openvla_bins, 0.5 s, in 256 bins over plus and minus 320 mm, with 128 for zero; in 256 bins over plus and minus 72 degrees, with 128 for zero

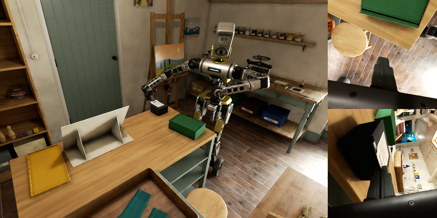R -99 -79 1716, 45 62 -65, 19 -77 -61, 0. L 332 69 1273, -3 88 48, 61 -36 71, 0. Base. Camera 845, 4 -88 -48

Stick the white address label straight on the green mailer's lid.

127 124 128 128 128 128 7 128 128 128 128 128 128 1 128 128 128
